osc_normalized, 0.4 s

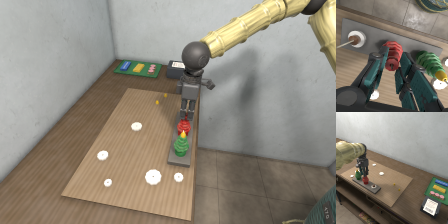R 666 -167 150, 0 0 -100, -27 96 0, 24. Camera 519 374 607, 30 -71 -64, -90 -43 5

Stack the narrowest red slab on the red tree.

[0.000, 0.000, -0.085, 0.000, 0.000, 0.000, 0.73]
